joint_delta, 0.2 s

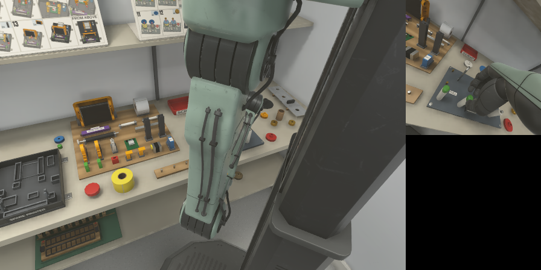R joints 90 -11 134 22 -92 -31, 169 -352 107, 0 0 -100, 61 -79 0, 21, tips 20 36 148, 31 76 150, 8 76 149, -13 48 80. Torso joints 627. Base. Camera -23 360 747, 26 -70 -67, -91 -40 6

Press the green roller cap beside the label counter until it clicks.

R491516504496483515501t500499500i500500500m500501500r500500500 B500500500
